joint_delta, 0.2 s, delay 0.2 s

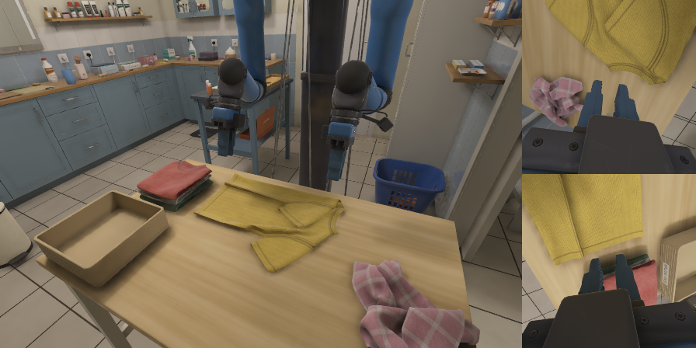R joints -18 -11 129 -6 -98 -74, 413 -131 949, 36 0 -93, 93 1 36, 20. L joints -6 -13 131 -2 -97 -85, 410 189 948, 35 0 -94, -94 0 -35, 20. Torso joints 740. Base. Camera 951 287 1284, -74 -42 -53, -46 88 -5

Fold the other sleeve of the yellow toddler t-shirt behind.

R527647397520402476500 L530646406515394475500 B500500500
